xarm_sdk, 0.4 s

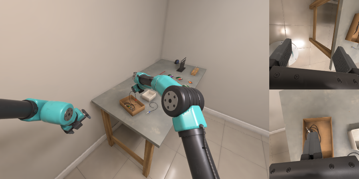R 789 197 203, 39 62 -69, 85 -53 0, 0. L 370 391 240, 45 13 -88, 79 -52 33, 94. Camera 56 20 719, 80 19 -56, 23 -97 0
right.set_servo_cartesian([789.3, 196.9, 203.2, 179.7, -46.7, 58.3])
right.set_gripper_position(0)
left.set_servo_cartesian([369.8, 391.0, 239.8, 159.7, -19.6, 64.0])
left.set_gripper_position(850)

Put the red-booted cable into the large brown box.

right.set_servo_cartesian([793.1, 205.3, 131.1, 179.5, -43.8, 58.5])
right.set_gripper_position(1)
